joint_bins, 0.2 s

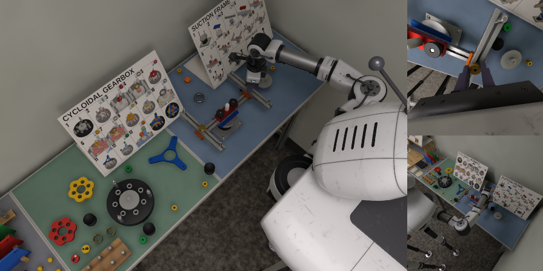R joints 92 107 -92 108 -75 83 158, 620 -291 155, 0 0 -100, 59 -80 0, 25. Torso joints 682. Base. Camera 218 385 1227, 31 -33 -89, -71 -71 1

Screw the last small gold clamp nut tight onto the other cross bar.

128 128 128 128 128 128 128 92 128 128 128 128
